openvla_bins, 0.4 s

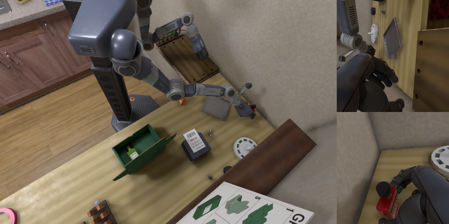R 508 -13 1039, 59 6 80, 40 84 -36, 55, tips 15 11 124, 23 82 125, 6 81 125, -10 40 66, -22 39 59. L 218 -370 1088, 55 29 78, -3 -93 37, 30, tips 15 -24 124, 21 -69 125, 4 -70 126, -12 -70 122, -27 -72 109. Base. Camera 953, 7 -42 -90

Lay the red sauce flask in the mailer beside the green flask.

128 128 128 128 128 128 89 128 131 128 128 123 128 128 127 128 128 128 128 128 128 128 128 128 128 128 128 128 80 128 128 128 128 128 128 128 128 128 128 128 128 128 128 128 128 128 128
